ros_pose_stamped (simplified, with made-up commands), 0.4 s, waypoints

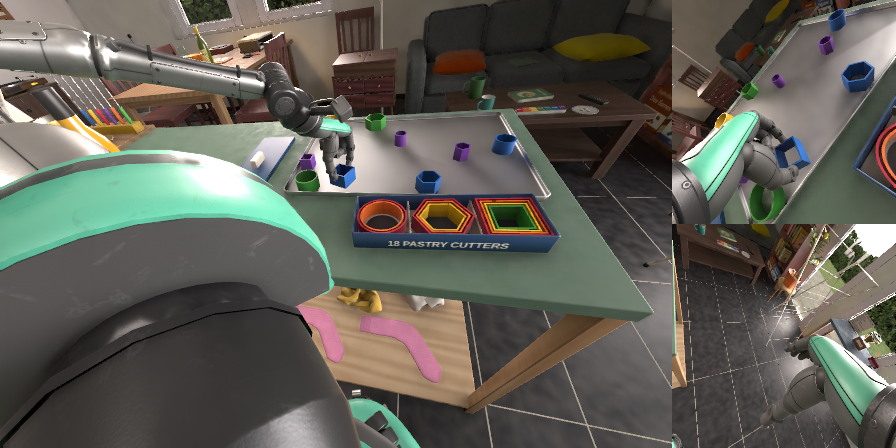R 462 -259 366, -1 0 -100, 100 0 -1, 96, tips 15 -12 123, 21 106 124, 4 106 125, -13 107 122, -28 104 102. L 355 486 54, 0 -1 -100, -93 -37 0, 24, tips 15 -20 124, 15 -74 125, 6 -43 69, -10 -40 61, -21 -39 55. Base. Head 57 40. Camera 118 72 354, 30 64 -70, 83 -54 -14
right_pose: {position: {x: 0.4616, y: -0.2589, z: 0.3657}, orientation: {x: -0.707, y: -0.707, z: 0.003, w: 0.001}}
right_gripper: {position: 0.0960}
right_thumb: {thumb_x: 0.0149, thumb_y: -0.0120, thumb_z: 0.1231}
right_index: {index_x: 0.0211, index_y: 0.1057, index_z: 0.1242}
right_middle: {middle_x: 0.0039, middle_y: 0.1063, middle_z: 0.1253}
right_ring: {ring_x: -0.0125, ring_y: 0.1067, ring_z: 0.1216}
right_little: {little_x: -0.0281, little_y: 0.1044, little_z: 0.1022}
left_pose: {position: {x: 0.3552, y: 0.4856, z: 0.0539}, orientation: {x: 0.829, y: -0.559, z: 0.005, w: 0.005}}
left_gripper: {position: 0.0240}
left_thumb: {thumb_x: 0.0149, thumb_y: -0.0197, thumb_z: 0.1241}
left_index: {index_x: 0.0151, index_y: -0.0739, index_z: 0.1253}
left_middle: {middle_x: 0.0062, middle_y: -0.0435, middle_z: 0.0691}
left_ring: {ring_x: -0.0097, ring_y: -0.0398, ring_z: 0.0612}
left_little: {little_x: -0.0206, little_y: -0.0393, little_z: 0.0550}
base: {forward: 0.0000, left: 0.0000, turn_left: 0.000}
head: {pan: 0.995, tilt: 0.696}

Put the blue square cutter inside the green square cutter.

right_pose: {position: {x: 0.4616, y: -0.2590, z: 0.3657}, orientation: {x: -0.707, y: -0.707, z: 0.003, w: 0.001}}
left_pose: {position: {x: 0.3879, y: 0.4397, z: 0.0941}, orientation: {x: 0.791, y: -0.612, z: 0.005, w: 0.009}}
left_gripper: {position: 0.0091}
left_thumb: {thumb_x: 0.0159, thumb_y: -0.0286, thumb_z: 0.1231}
left_index: {index_x: 0.0159, index_y: -0.0653, index_z: 0.1241}
left_middle: {middle_x: 0.0062, middle_y: -0.0435, middle_z: 0.0657}
left_ring: {ring_x: -0.0097, ring_y: -0.0403, ring_z: 0.0578}
left_little: {little_x: -0.0207, little_y: -0.0394, little_z: 0.0523}
base: {forward: 0.0000, left: 0.0001, turn_left: 0.000}
head: {pan: 0.993, tilt: 0.695}
